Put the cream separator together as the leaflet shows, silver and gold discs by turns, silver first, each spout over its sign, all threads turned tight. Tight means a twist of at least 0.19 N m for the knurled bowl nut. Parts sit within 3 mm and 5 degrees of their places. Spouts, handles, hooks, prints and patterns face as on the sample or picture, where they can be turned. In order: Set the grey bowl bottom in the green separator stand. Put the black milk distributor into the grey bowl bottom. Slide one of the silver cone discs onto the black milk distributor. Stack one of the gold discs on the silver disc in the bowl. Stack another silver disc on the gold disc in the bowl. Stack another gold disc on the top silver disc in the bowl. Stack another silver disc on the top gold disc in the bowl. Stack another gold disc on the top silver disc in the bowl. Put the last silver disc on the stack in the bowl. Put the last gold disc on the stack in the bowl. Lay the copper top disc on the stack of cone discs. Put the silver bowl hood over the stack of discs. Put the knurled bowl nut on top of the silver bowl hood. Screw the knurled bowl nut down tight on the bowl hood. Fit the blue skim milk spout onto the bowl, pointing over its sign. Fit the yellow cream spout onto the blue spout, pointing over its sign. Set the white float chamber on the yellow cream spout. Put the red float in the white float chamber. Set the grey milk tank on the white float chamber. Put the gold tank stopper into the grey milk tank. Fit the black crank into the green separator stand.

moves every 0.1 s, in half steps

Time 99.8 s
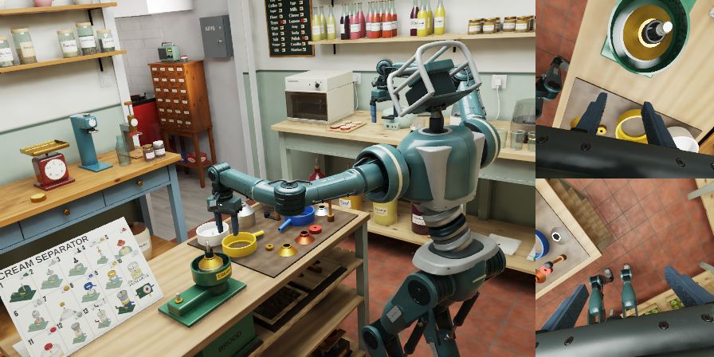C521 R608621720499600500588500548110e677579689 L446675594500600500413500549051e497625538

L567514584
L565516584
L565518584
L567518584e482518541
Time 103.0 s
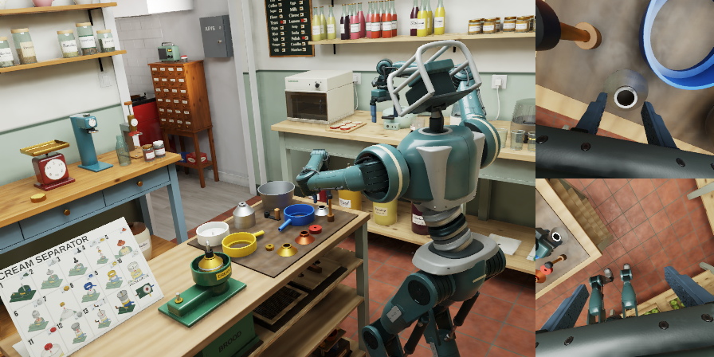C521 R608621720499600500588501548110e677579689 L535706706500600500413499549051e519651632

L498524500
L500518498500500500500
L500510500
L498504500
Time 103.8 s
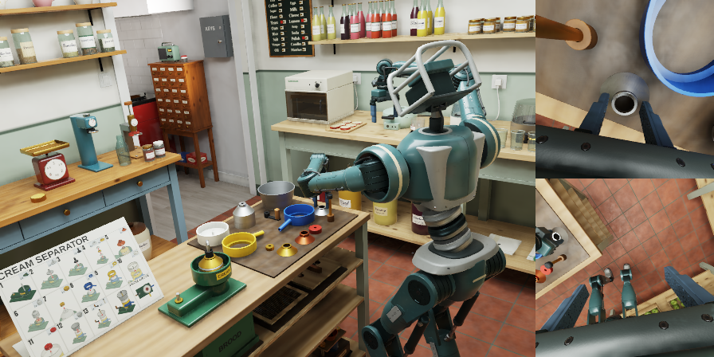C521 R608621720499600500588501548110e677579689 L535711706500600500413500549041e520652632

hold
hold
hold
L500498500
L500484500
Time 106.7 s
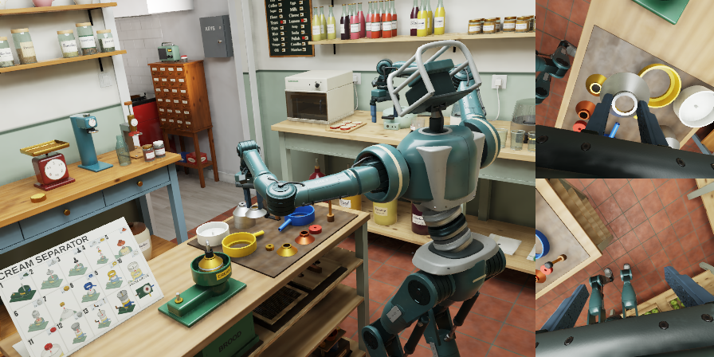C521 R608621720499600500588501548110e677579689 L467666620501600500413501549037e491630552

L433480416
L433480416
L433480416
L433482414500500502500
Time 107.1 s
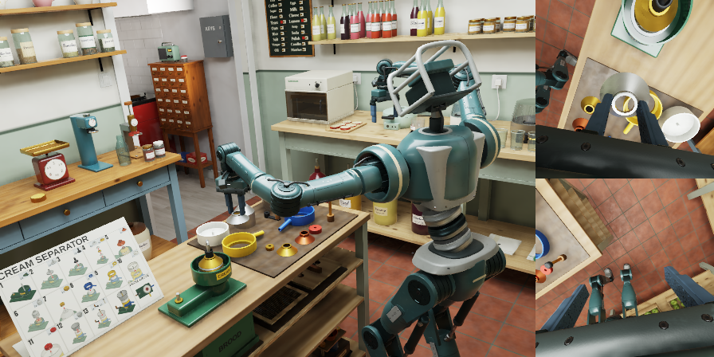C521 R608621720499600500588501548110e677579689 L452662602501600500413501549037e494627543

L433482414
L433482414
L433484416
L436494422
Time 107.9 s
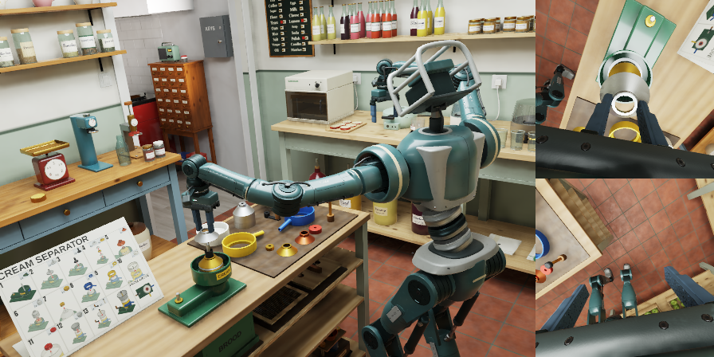C521 R608621720499600500588501548110e677579689 L429661572501600499413501549037e494626543

hold
hold
hold
L502508502
L504520502
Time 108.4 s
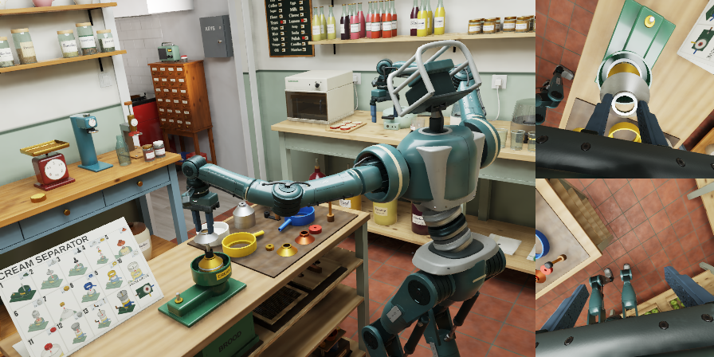C521 R608621720499600500588501548110e677579689 L429662572500600499413501549037e495626543

L502534500
L500546500
L500552500
L500552500502500500500
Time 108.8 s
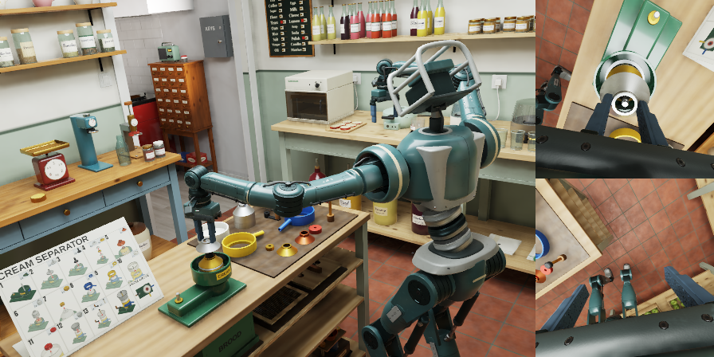C521 R608621720499600500588501548110e677579689 L429671572501600499413501549037e496626540

L500542500
L500530500
L500526500
L500528500
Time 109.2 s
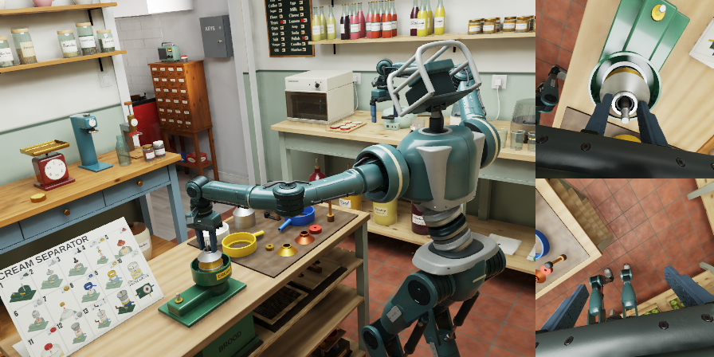C521 R608621720499600500588501548110e677579689 L429679572501600500413500549037e496626539

L500524500
L500516500
hold
hold
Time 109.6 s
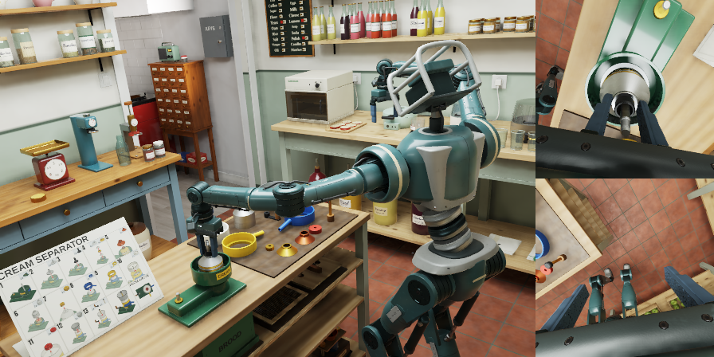C521 R608621720499600500588501548110e677579689 L429682572501600500413500549037e496626539

hold
L500500500500500500513
hold
hold
hold
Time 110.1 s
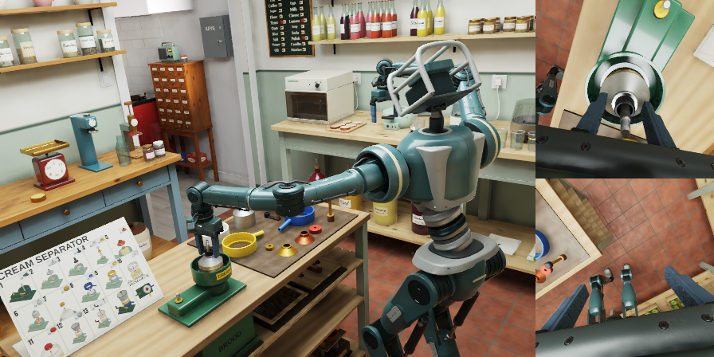C521 R608621720499600500588501548110e677579689 L429683572501600500413500549050e496626539

L500498500
L502484502
L506470506
L527464522
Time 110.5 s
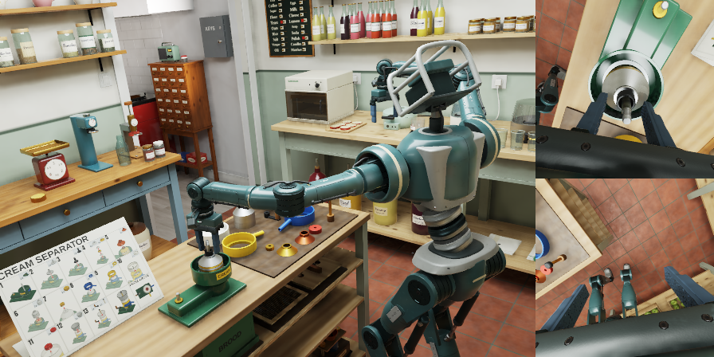C521 R608621720499600500588501548110e677579689 L430678573501600500413500549050e496625539

L550470543
L567488556
L575510562e507496482
L574526564e505502490
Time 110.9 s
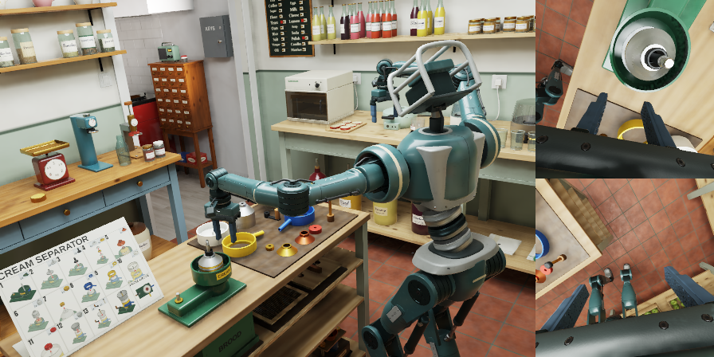C521 R608621720499600500588501548110e677579689 L445677585500600500413500549050e499623534

L572530566
L574534564500500498500
L574538564
L573540562
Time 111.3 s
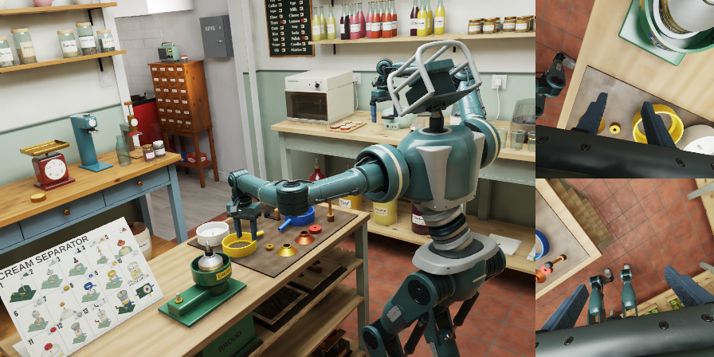C521 R608621720499600500588501548110e677579689 L459684598500600500413501549050e499624535

L571538562
L573538562
L573540562
L571542562
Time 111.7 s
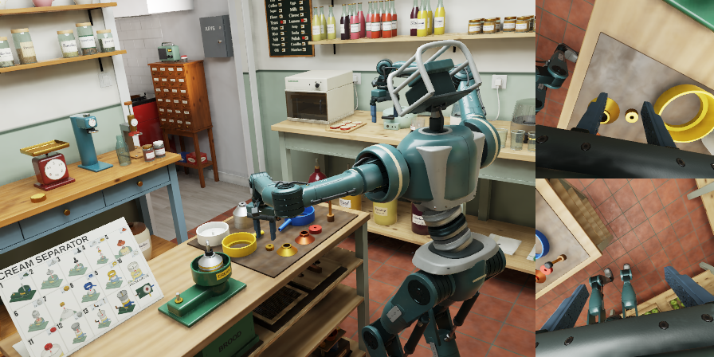C521 R608621720499600500588501548110e677579689 L476694613500600500413501549050e496627540

L569542560
L565540556
L557538549
L540530534
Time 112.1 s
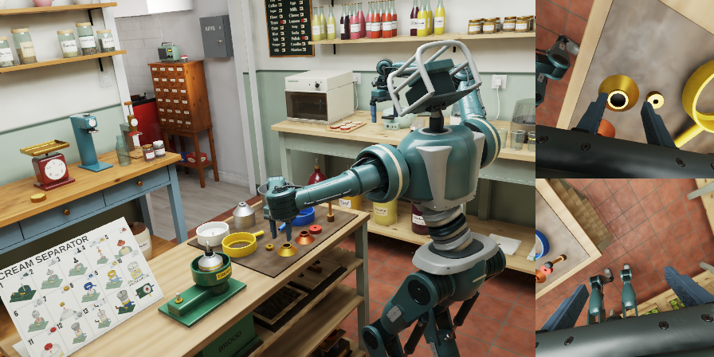C521 R608621720499600500588501548110e677579689 L490702624500600500413500549050e492633549

L523524519
L510512509
hold
hold
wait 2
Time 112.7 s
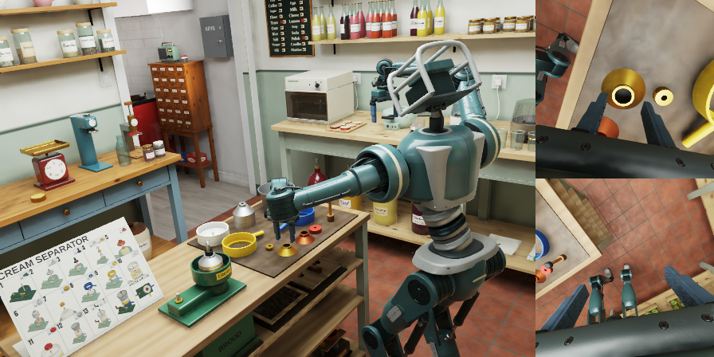C521 R608621720499600500588501548110e677579689 L492704626500600500413500549050e491635552

L500510498
L502520498
L504526498
L502524500
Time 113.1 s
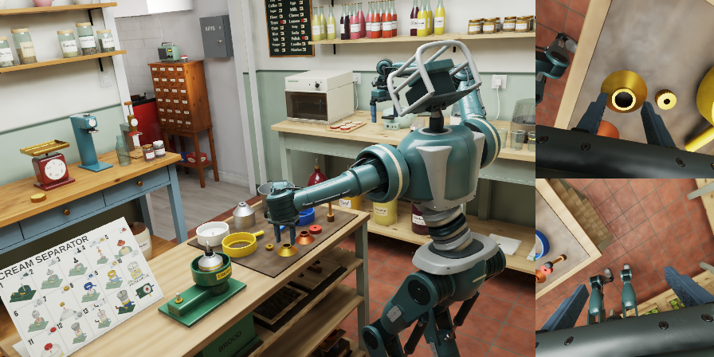C521 R608621720499600500588501548110e677579689 L492708625500600500413500549050e491636552

L502518500500500502500
L500512500
hold
hold
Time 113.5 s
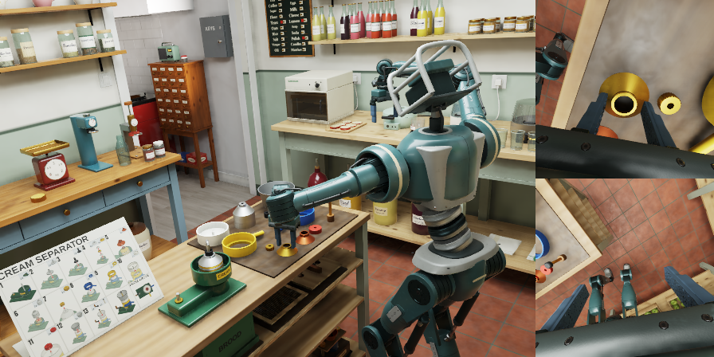C521 R608621720499600500588501548110e677579689 L492711625499600500413500549050e491637553

L502500500500500500478
hold
L500500500
hold
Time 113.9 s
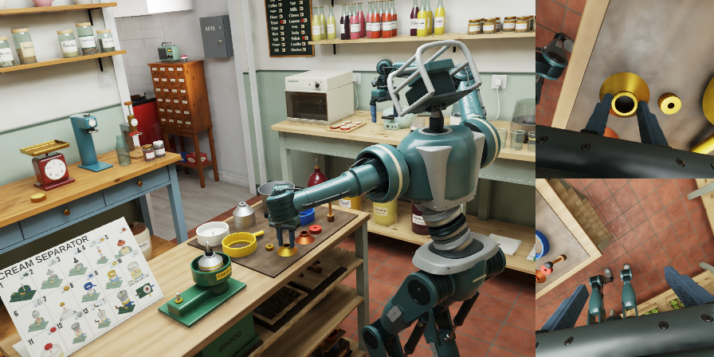C521 R608621720499600500588501548110e677579689 L492711625499600500413500549037e491637553

L500498500
L500484500
L500464500
L498446498
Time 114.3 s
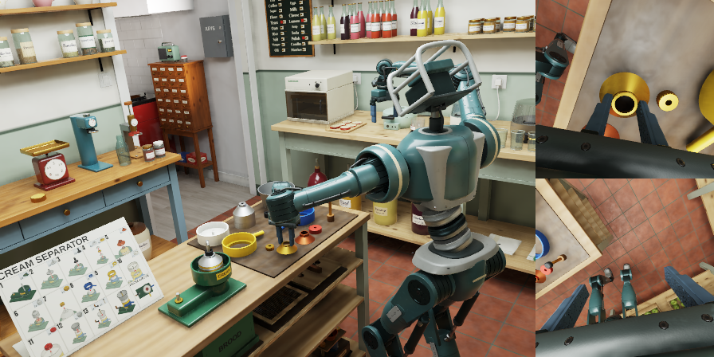C521 R608621720499600500588501548110e677579689 L492708625499600500413500549037e491636552

L494432496
L485418485
L471408476
L456410463
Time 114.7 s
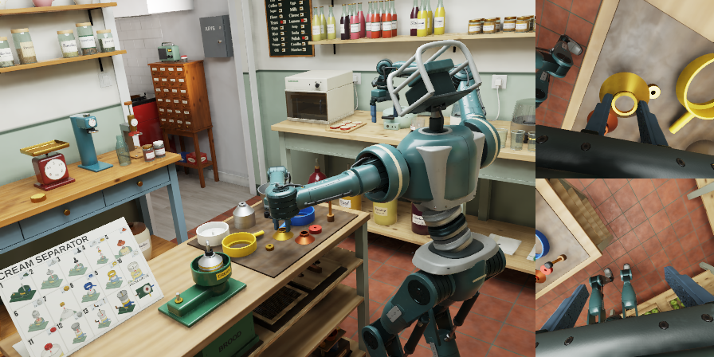C521 R608621720499600500588501548110e677579689 L489690623499600500413499549037e493631548

L445420453
L435432446
L429442440
L426452436
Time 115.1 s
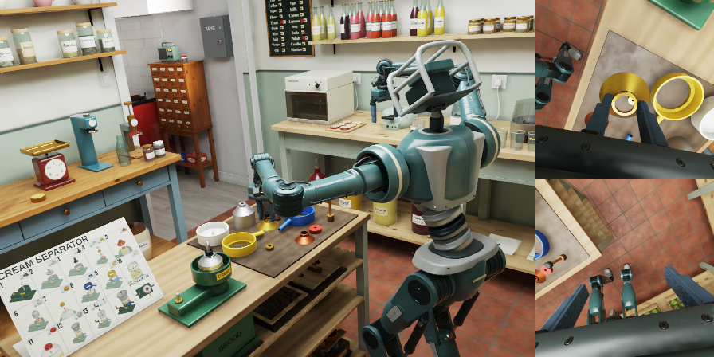C521 R608621720499600500588501548110e677579689 L475674611500600500413500549037e496625539

L422458433
L420464433e509496482
L420468433e505502486
L420470433
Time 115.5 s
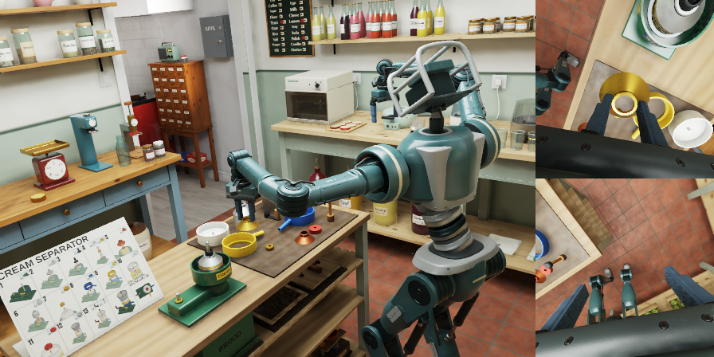C521 R608621720499600500588501548110e677579689 L460667599500600500413500549037e499624535

L418472431
L418474429
L418478431
L422484435
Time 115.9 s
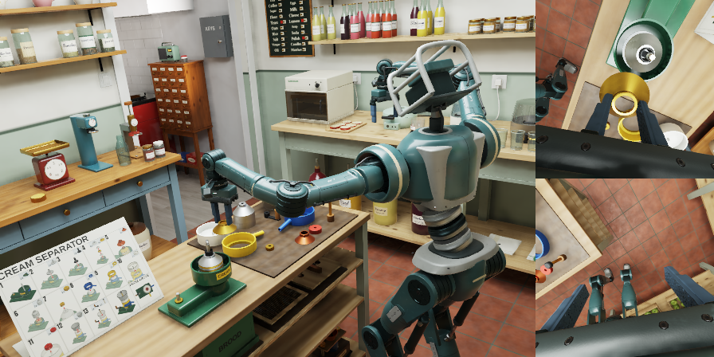C521 R608621720499600500588501548110e677579689 L440660582501600500413500549037e497624537

L429492442
L450504459
L471514476
L486512491
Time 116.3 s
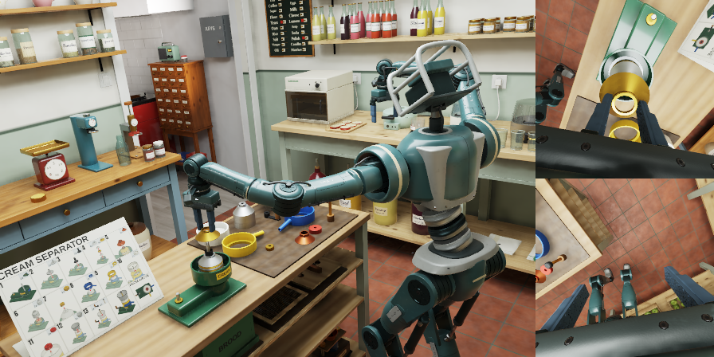C521 R608621720499600500588501548110e677579689 L429660572500600500413500549037e495626542

hold
hold
hold
L500510500
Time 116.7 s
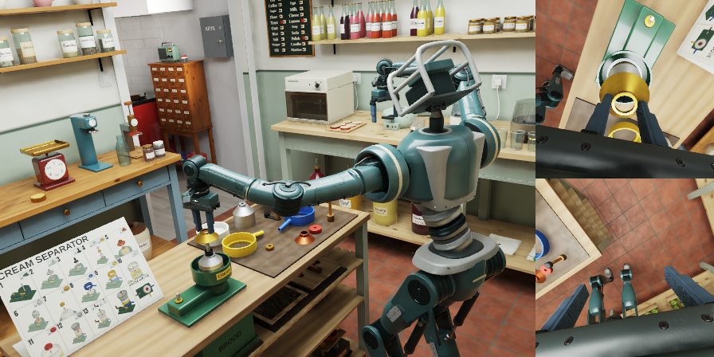C521 R608621720499600500588501548110e677579689 L429661572500600500413500549037e495626542

L500524500
L500542500
L500556502
L500558500
